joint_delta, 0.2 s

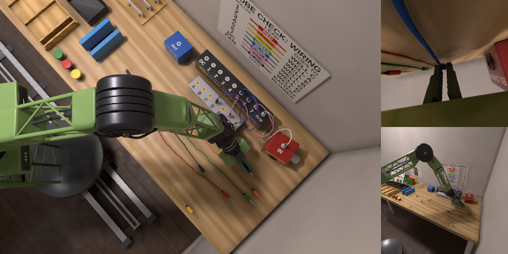R joints 4 60 95 -110 43 -28, 1025 -230 21, 46 -68 -57, 82 57 0, 11. Torso joints 740. Camera 826 -223 1188, -1 17 -99, 99 -14 -3

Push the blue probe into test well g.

R496476485590485423489
